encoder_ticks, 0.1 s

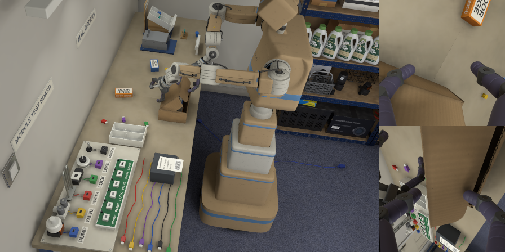R joints 90 5 -102 101 -61 -37 -5, 440 12 172, 53 30 -79, -83 0 -55, 57, tips 0 -36 146, 0 37 147. L joints 84 -5 -122 43 -30 7 -78, 596 14 102, 43 -36 -83, 52 -66 55, 76, tips 0 48 146, 0 -45 147. Torso joints 566. Base. Camera 330 1589 1428, 3 -71 -70, -99 -12 8
3069,2100,886,3202,1358,1625,1988,57,0,-36,146,0,37,147,3009,1989,656,2540,1709,2127,1161,76,0,48,146,0,-45,147,566,0,0,2048

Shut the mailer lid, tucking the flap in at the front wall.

3046,2104,876,3166,1396,1641,1942,59,0,-37,146,0,39,147,3008,1990,657,2542,1709,2125,1163,80,0,48,146,0,-48,147,566,0,0,2048
